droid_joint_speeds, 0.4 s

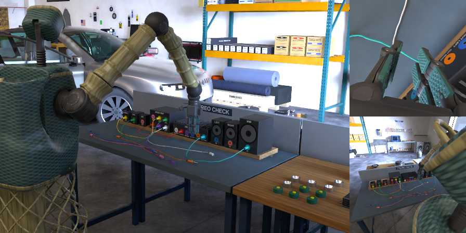R joints 142 20 -6 101 -18 -39 80, 727 -434 111, 0 0 -100, 99 12 0, 30. Torso joints 669. Camera -1292 -1556 711, 83 51 -22, 53 -85 1

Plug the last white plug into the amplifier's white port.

[-0.06, 0.06, -0.26, -0.04, 0.22, 0.09, 0.31, 0.74, 0.001]
